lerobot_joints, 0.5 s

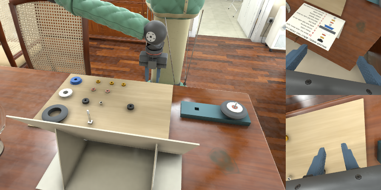R joints 81 41 -98 110 -102 80 -104, 712 -126 90, 1 0 -100, 10 99 0, 35. L joints 93 31 -69 83 88 -86 53, 934 75 512, 30 -33 -90, 5 94 -33, 110. Torso joints 682. Camera 1414 -125 578, -77 -5 -64, -7 100 1
{"right_j1.pos": 81.3, "right_j2.pos": 41.4, "right_j3.pos": -97.6, "right_j4.pos": 109.6, "right_j5.pos": -101.7, "right_j6.pos": 79.6, "right_j7.pos": -104.2, "right_grip.pos": 32, "left_j1.pos": 93.4, "left_j2.pos": 30.8, "left_j3.pos": -69.0, "left_j4.pos": 83.3, "left_j5.pos": 87.5, "left_j6.pos": -86.3, "left_j7.pos": 52.6, "left_grip.pos": 100, "t1.pos": 681.8}

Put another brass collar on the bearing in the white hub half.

{"right_j1.pos": 79.5, "right_j2.pos": 53.5, "right_j3.pos": -100.0, "right_j4.pos": 115.0, "right_j5.pos": -104.5, "right_j6.pos": 76.1, "right_j7.pos": -110.1, "right_grip.pos": 32, "left_j1.pos": 93.4, "left_j2.pos": 30.7, "left_j3.pos": -69.0, "left_j4.pos": 83.2, "left_j5.pos": 87.5, "left_j6.pos": -86.3, "left_j7.pos": 52.5, "left_grip.pos": 100, "t1.pos": 682.3}
